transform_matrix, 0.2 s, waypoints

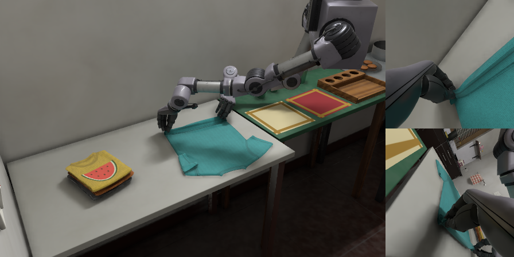R 458 -23 831, 37 34 -86, -34 92 22, 0, tips 12 43 125, 21 51 126, 5 53 127, -11 47 122, -28 48 110. L 708 116 831, 16 17 -97, -54 84 6, 0, tips 14 -42 125, 21 -56 127, 5 -52 127, -11 -47 122, -28 -49 109. Base. Camera 427 1523 1703, 10 -85 -52, -99 -11 -2
right matrix: -0.864 -0.336 0.375 0.458 -0.207 0.916 0.344 -0.023 -0.459 0.219 -0.861 0.831; gripper: 0.000; thumb: 0.012 0.043 0.125; index: 0.021 0.051 0.126; middle: 0.005 0.053 0.127; ring: -0.011 0.047 0.122; little: -0.028 0.048 0.110
left matrix: -0.826 -0.541 0.159 0.708 -0.517 0.839 0.168 0.116 -0.225 0.056 -0.973 0.831; gripper: 0.000; thumb: 0.014 -0.042 0.125; index: 0.021 -0.056 0.127; middle: 0.005 -0.052 0.127; ring: -0.011 -0.047 0.122; little: -0.028 -0.049 0.109
base: 0.000 0.000 0.000

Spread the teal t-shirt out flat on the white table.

right matrix: -0.862 -0.344 0.372 0.459 -0.215 0.913 0.347 -0.025 -0.459 0.219 -0.861 0.827; thumb: 0.021 0.083 0.101; index: 0.019 0.026 0.113; middle: 0.005 0.038 0.119; ring: -0.010 0.047 0.122; little: -0.028 0.049 0.109
left matrix: -0.826 -0.541 0.159 0.709 -0.515 0.839 0.177 0.115 -0.229 0.064 -0.971 0.828; thumb: 0.022 -0.084 0.100; index: 0.019 -0.031 0.114; middle: 0.005 -0.036 0.118; ring: -0.010 -0.047 0.122
